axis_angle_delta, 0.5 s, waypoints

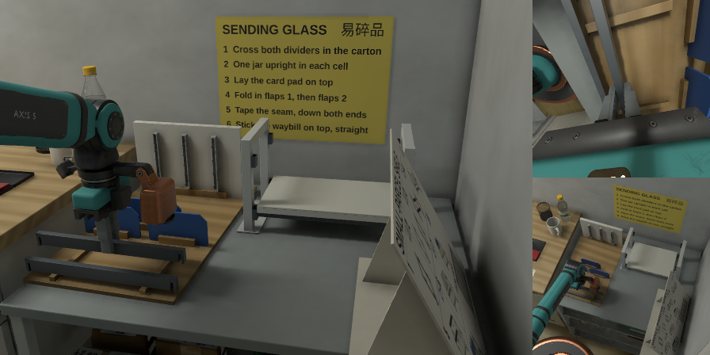R 470 184 69, 0 -1 -100, 90 43 0, 11. Base. Camera 33 -552 509, 71 60 -36, 64 -77 -2

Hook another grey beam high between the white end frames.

position: 11.3 -6.6 15.6; rotation: -0.02 0.02 1.00 5.7; gripper: 0.0
base: 0.0 0.0 0.0
